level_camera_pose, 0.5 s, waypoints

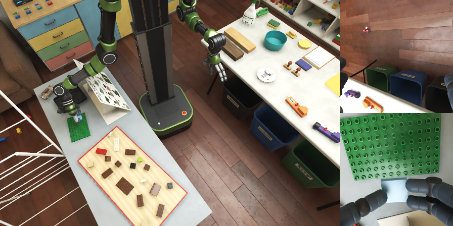R -638 1233 640, 2 100 -4, -36 4 93, 21, tips 0 -19 128, 12 19 130, -12 19 130. L 255 1073 835, 25 83 -49, -38 55 74, 126, tips 0 75 145, 12 -74 147, -12 -73 147. Base. Camera 2107, -3 88 47, 100 3 0
R341808410502600496464504593021t500500500i500500500m500500500 L564768459525583451462555574126t500500500i500500500m500500500 B500500500

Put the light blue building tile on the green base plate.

R341808410502600496464504593006t500503499i500498499m500498499 L564768459525583451462555575126 B420471518
